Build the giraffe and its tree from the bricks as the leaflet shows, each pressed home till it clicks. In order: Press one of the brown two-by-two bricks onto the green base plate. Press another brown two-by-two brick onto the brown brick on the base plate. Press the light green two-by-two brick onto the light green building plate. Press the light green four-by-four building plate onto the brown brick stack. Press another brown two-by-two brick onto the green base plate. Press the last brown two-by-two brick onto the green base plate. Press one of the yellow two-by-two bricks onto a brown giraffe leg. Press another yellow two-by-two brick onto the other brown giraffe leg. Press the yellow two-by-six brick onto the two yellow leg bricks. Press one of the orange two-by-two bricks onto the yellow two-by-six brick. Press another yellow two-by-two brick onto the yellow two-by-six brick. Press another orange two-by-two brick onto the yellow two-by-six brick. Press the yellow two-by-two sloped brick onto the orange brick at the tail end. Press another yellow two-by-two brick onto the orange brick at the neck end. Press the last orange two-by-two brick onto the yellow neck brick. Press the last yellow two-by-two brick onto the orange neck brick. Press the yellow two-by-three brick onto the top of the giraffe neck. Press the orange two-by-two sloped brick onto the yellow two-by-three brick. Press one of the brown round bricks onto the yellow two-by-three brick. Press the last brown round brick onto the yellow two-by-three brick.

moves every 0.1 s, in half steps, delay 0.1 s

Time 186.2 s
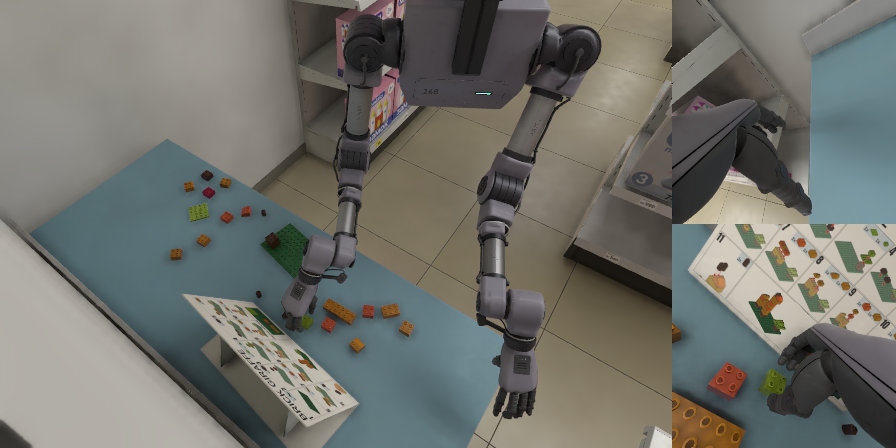C551 R471770380499600498444497417037t515520624i523572626m505573625r489540566l473538559e507711479 L588752329500600500512500599096t515512623i526395624m505394625r484394622l460398603e599697432

Rt500508500i499495500m500495500
Rt501505499i500496499m500498499
Rt503523493i499489497m500491496r500500498l500500498
Rt505537484i498481493m500483492r500500497
Rt505541481i498479492m500481491l500500497
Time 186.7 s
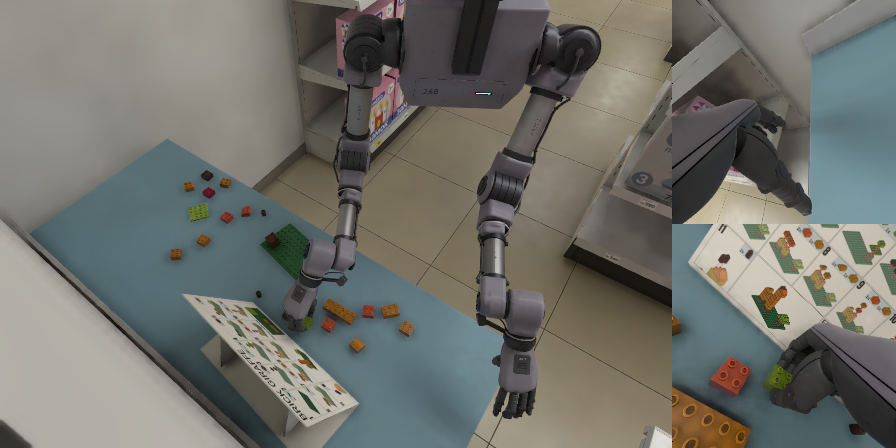C551 R471772380498600498444497417026t515526624i522567625m505567625r489540564l473538558e507711479 L588752329500600500512500599096t515512623i526395624m505394625r484394622l460398603e599697432

Rt505541481i498476491m500479491r500500497
Rr500500497l500500498
Rt506539483i498477492m500480491l500500498
Rt505535485i498480493m500482492r500500497l500500498
Rt505531488i499482494m500484494l500501498
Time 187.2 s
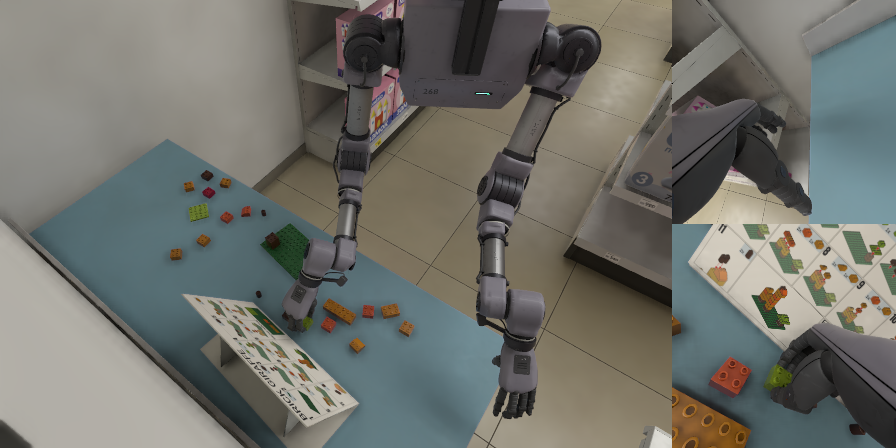C551 R471772380498600498444497417025t514526624i522566625m505567625r489540560l473538555e507711479 L588752329500600500512500599096t515512623i526395624m505394625r484394622l460398603e599697432

Rt504528490i499483495m500485495r500501497l500501498
Rt504526491i499485495m500486495l500501498
Rt504525492i499486496m500487495r500501498l500501498
R501498502t504522493i499487496m500488495r500501498
R501482502t503521494m500489496l500501499
